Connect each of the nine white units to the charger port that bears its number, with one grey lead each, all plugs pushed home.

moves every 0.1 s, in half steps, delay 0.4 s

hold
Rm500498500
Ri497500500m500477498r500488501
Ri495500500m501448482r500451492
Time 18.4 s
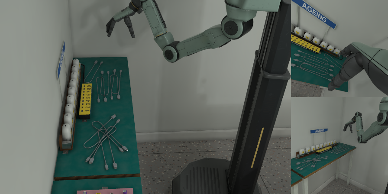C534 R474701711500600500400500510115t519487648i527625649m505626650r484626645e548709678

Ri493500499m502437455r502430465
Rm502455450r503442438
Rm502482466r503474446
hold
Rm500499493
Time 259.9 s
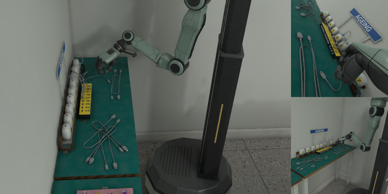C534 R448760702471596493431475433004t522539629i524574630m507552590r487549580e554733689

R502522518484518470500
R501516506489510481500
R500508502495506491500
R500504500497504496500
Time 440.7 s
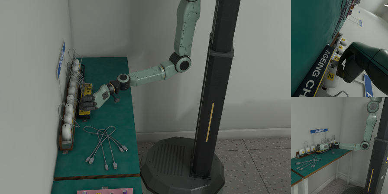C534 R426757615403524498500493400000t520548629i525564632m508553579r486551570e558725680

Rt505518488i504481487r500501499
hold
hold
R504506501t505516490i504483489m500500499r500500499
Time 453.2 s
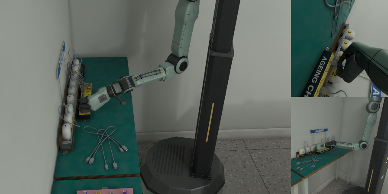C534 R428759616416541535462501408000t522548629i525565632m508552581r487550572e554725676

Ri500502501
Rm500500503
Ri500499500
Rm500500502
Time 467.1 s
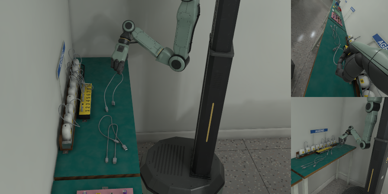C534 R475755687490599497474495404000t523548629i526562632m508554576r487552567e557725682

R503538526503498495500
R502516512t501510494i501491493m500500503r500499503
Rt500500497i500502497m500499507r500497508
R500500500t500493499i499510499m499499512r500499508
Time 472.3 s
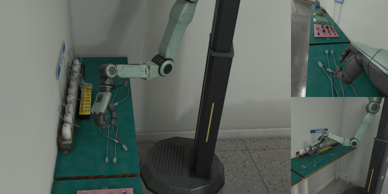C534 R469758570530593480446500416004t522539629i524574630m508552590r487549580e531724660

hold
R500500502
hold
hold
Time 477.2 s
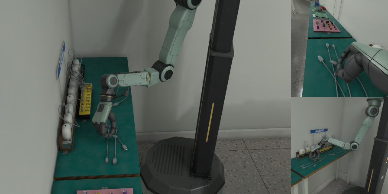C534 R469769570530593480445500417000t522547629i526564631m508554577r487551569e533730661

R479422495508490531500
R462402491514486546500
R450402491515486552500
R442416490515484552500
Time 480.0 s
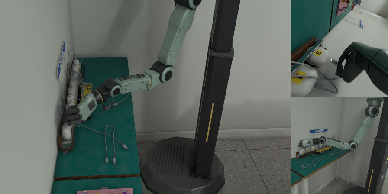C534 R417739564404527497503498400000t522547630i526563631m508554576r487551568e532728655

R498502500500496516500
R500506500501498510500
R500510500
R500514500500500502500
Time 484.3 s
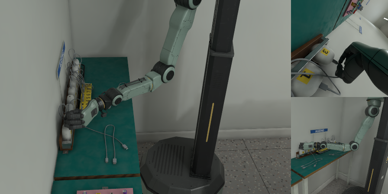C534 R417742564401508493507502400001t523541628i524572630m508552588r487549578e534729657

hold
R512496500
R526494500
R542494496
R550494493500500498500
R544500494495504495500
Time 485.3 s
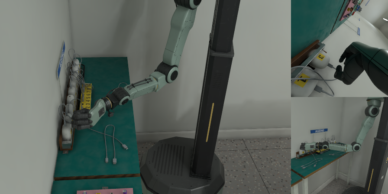C534 R428742563401511494506499400004t523539628i524574630m508552590r487549580e540731660

R542506484475518477500
R546506482470522474500
R548510481467524468500
R548512479467526464500
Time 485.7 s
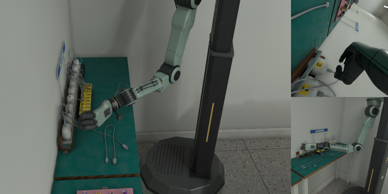C534 R436743561403525502494485401004t523539628i524574630m508552590r487549580e543732660

R548514479465528464500
R546516480465528464500
R542518482465526464500
R540518480465526464500
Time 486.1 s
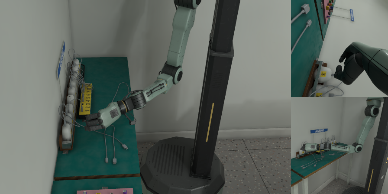C534 R447746557414550511469466411004t523539628i524574630m508552590r487549580e545731656

R538520483467526462500
R536520483467528462500
R534520483465528464500
R532522484465526464500
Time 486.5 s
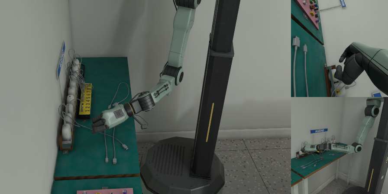C534 R458752553433574510442456431004t523539628i524574630m508552590r487549580e546730651

R532522484465526464500
R530524486467526464500
R526526486467526464500
R524528485465528464500
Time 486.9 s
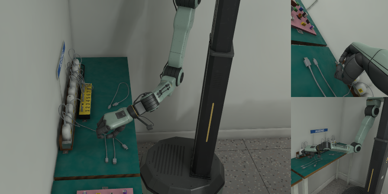C534 R465757549455589500421460455004t523539628i524574630m508552590r487549580e545728646

R522530485465528464500
R516530488469524466500
R509522493477516477500
R503514495486510486500
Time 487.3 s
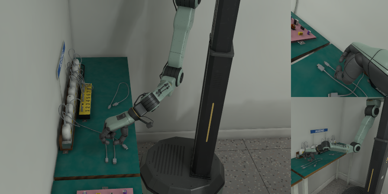C534 R474764544482596479403478486004t523539628i524574630m508552590r487549580e545728644

R502508498493506491500
R500502498495504497500
R500502500
hold
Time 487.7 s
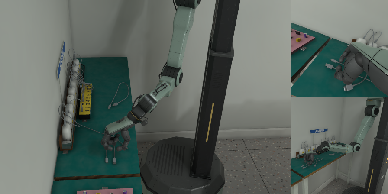C534 R476768542494594466400493500004t523539628i524574630m508552590r487549580e544728645

hold
hold
hold
R499508496501504492500
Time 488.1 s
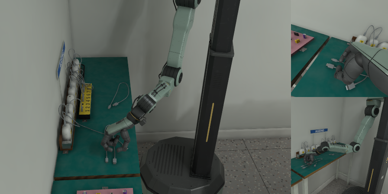C534 R476769542494593464400494501004t523539628i524574630m508552590r487549580e544728645

R499518492500508488500
R497526490499506492500
R499530494
R499522494
R499514496
R500506498
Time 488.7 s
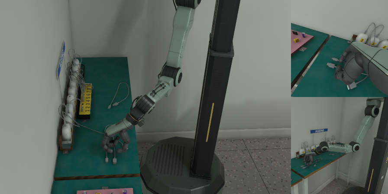C534 R476772541498593465400500505004t523539628i524574630m508552590r487549580e542726642

hold
hold
Rt500502500i501497500
Rt500504500i501495500
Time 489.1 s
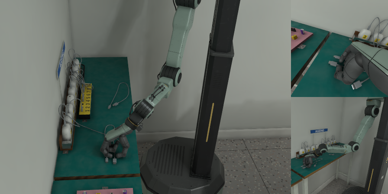C534 R476776540498593464400500505004t523539628i524574630m508552590r487549580e542726641

hold
Rt499503500i500495500
Rt499502500i500495500
Rt500503500i500495500
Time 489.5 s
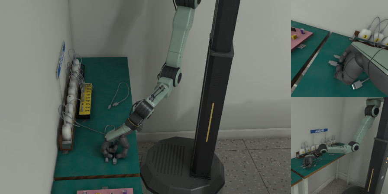C534 R476776540498593464400500505000t523542628i525570631m508552590r487549580e542726641

Rt500503500i500495500
R500500500t500504501
R500498500i500498500
R500494500t501501499i501498498
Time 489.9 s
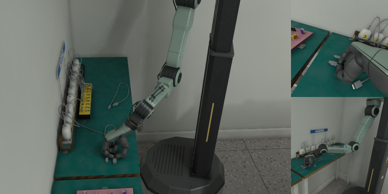C534 R476776540498593464400500505000t522545628i525565631m508552590r487549580e542726641

R501488504t501504496i501494496m500500497r500500497
R501480508t502507495i502491495m500500496r500500496
R501478510m500500496
R499478510t501507496i502493496m500500496r500500497
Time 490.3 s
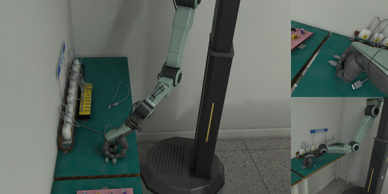C534 R476776540498593464400500505000t522547629i525564631m508552590r487549580e542726641

R499482506m500500496r500500497
R501488504t500508496m500500496r500500497
Ri500492495m500500496r500501497
Rm500500496r500501497
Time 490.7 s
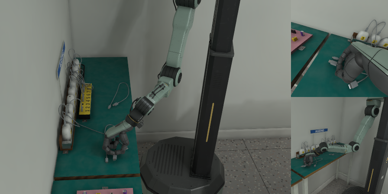C534 R476771542498593464400500505000t523546628i526563631m508552585r487549576e543727643

Rt501507497i500493496m500500496r500501497
Rm500501497r500501497
Rr500501497
Rt501506497i501494496m500501500r500500499
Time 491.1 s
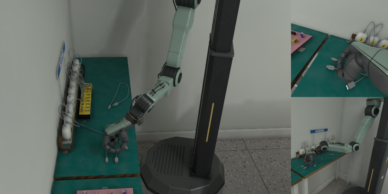C534 R476770542498593464400500505000t522548627i526561630m508552579r487550571e543727643

Rt501500499i500501498m500500502r500499504
Rt501493501i499509500m500499509r500497508
Rt501491502i499511501m500499511r500497509
Rt500493502i499509501r500500507
Rm500500505r500501504
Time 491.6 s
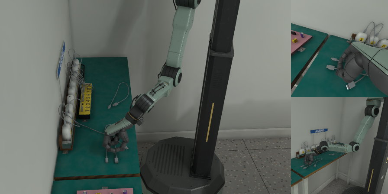C534 R476770542498593464400500505000t522548627i525562630m508553577r487551568e543727643

hold
hold
R500498500
R498496502
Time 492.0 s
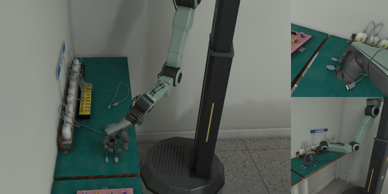C534 R476770542498593464400500505003t522540629i524573630m508552588r487549579e543727643

R498494502
hold
hold
hold
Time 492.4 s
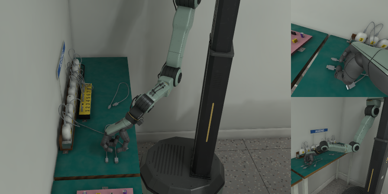C534 R476769542498593464400500505004t522539629i524574630m508552589r487549580e543727643

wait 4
R503500504500488500500
R503498506500480500500
R503500506500480500500
R503498504500482500500
R501500504500488500500
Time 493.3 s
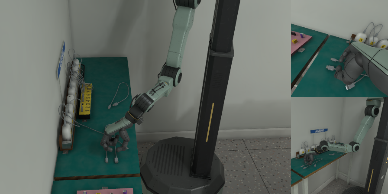C534 R476769542499593464400500504004t522539629i524574630m508552589r487549580e543727644

R500500502500492500500
hold
hold
hold
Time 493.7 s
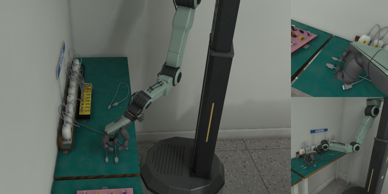C534 R477768544504594465401500489004t522539629i524574630m508552589r487549580e543728648

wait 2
R501510496
R501520492498502500500
R501528490
R503530492
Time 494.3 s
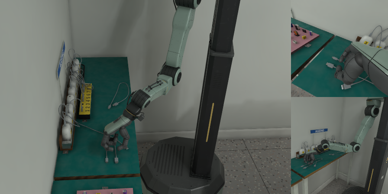C534 R477769544505594465401500487004t522539629i524574630m508552589r487549580e543728648

R501524494
R499516496
hold
hold
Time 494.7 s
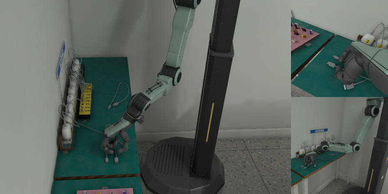C534 R477773542505593464401500487004t522539629i524574630m508552589r487549580e543728647

Rt500503500i500499500
Rt500506500i500495500
hold
Rt500504500i500495500
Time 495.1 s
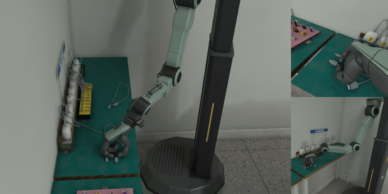C534 R477776541505593464401500487004t522540629i524574630m508552589r487549580e542728647

Rt500503500i501495500
Rt500503500i501495500
Rt500503500i501495500
Rt500499500i500499500
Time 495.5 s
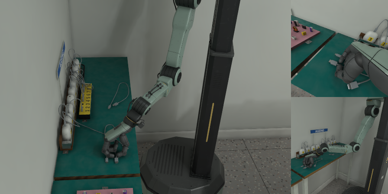C534 R477776541505593464401500487000t522545629i524569631m508552589r487549580e542728647

Rt500502498i500498498m500500499r500500499
Ri500497498m500500497r500500497
Rt500504498i500496498m500500496r500500496
R500496500i501496498m500500496
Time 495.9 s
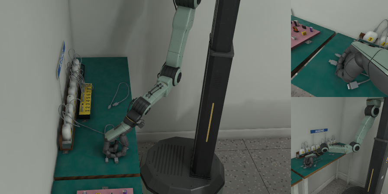C534 R477776541505593464401500487000t522547629i525565631m508552589r487549580e542728647

R500490502m500500496r500500497
R501482506m500500496r500500497
R499478510m500500496r500500497
R497480510m500500496r500501497
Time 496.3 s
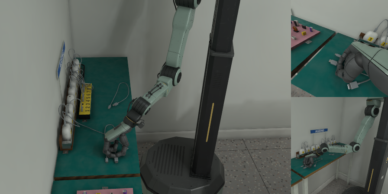C534 R477776541505593464401500487000t522547628i525564631m508552585r487549576e542728647

R499480508
R501486504m500501497r500501497
R500492502
hold
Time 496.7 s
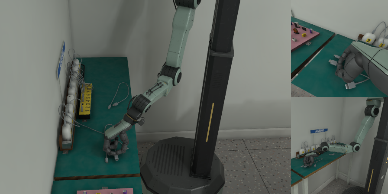C534 R477772543504593464401500487000t522547628i525564631m508552581r487549573e543728648

R500498500r500501499
hold
hold
R499490504505494507500
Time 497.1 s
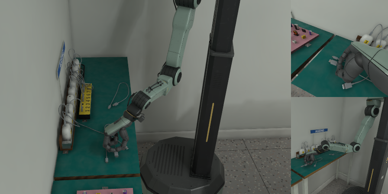C534 R477770544504593464401500487000t522547628i525564631m508553577r487550569e543729648

R493478511512488515500
R484468530520482526500
R472462550523476535500
R466462563525472539500t501504498
R461464572527472539500t501505498i501495497m500501499r500501499
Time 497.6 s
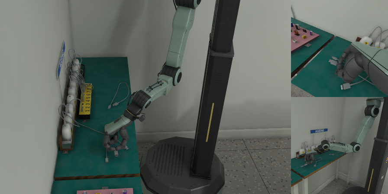C534 R475766546499595470402493481000t522547628i525564631m508553577r487551569e543729648

R458466578527472539500t501506497i501494497
R458468580527472539500t501507497i501493496
R455470583527472539500t501508496m500500499
R455472585525472539500t501509496i501492495
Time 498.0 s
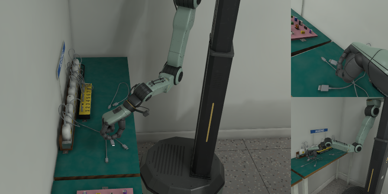C534 R467758561475596487414472457000t522547628i525564631m508554577r487552568e546732657

R455476583525474537500i502492495
R456478581525474537500
R460480574523476533500
R464484565520480530500
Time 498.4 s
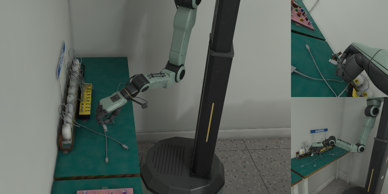C534 R456751580449586497437460433000t522547629i525565631m508554576r487552568e551734670

R468486559520482528500
R469488555518482526500
R470490550515484524500
R474492546515484522500
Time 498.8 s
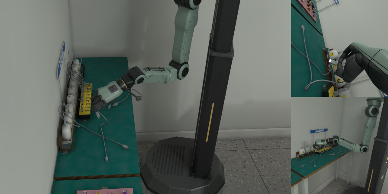C534 R447746594432573500457460419000t522548629i526565631m508554576r487552568e557735679

R475492542515484520500
R475492540515486520500t501507496i501492495
R477496539515488520500i500493496
R477496537515488520500t501506497i500494496
